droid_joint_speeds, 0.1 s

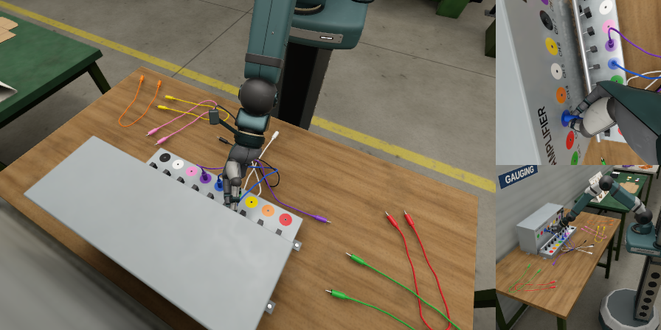R joints -2 47 97 -9 153, 758 31 984, 93 31 -20, -7 -37 -93, 0, tips 14 36 123, 16 57 126, 6 44 63. Torso joints 709. Camera 929 136 1447, -51 -20 -83, -35 94 -1

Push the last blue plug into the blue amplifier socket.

[0.00, 0.00, 0.00, 0.00, 0.00, 1.00, 0.000, 0.000, 0.000, 0.000, 0.000, 0.000, 0.000, 0.000, 0.000, 0.000]
